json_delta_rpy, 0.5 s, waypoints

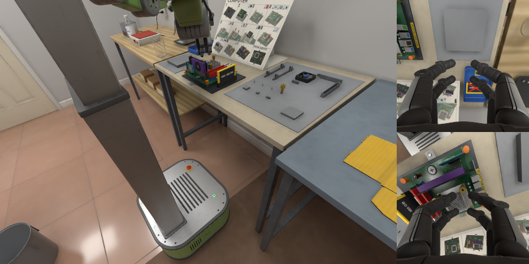R 393 170 906, 0 0 -100, 40 92 0, 21, tips 18 -19 147, 18 18 147, -18 16 146, -18 -16 146. L 460 398 952, 0 0 -100, 4 100 0, 28, tips 18 22 146, 18 -22 147, -18 -23 147, -18 22 146. Base. Camera -132 -549 1193, 37 65 -66, 80 -59 -13

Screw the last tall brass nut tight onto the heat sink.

{"right": {"position": {"x": 38.3, "y": -191.6, "z": 9.8}, "rotation": {"roll": -0.2, "pitch": 0.3, "yaw": 24.4}, "grip": 0.17, "thumb": {"thumb_x": 0.0, "thumb_y": -0.9, "thumb_z": 0.0}, "index": {"index_x": 0.0, "index_y": 1.0, "index_z": 0.0}, "middle": {"middle_x": 0.0, "middle_y": 3.6, "middle_z": 0.3}, "ring": {"ring_x": 0.0, "ring_y": -3.6, "ring_z": 0.5}}, "left": {"position": {"x": 0.1, "y": -0.2, "z": 0.0}, "index": {"index_x": 0.0, "index_y": 0.6, "index_z": -0.1}, "middle": {"middle_x": 0.0, "middle_y": -0.1, "middle_z": 0.0}, "ring": {"ring_x": 0.0, "ring_y": 0.1, "ring_z": -0.1}}, "base": {"forward": -0.1, "left": 0.0, "turn_left": 0.0}}
